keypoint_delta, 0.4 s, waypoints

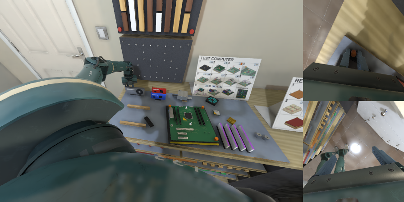R 504 332 -126, 0 100 0, 69 0 -72, 110. L -168 522 663, 0 100 0, 97 0 23, 22. Base. Head 46 44. Camera 548, 0 70 71, 100 0 0

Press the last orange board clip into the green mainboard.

R500500500 L500497500479500495521500505 B500500500 E499500
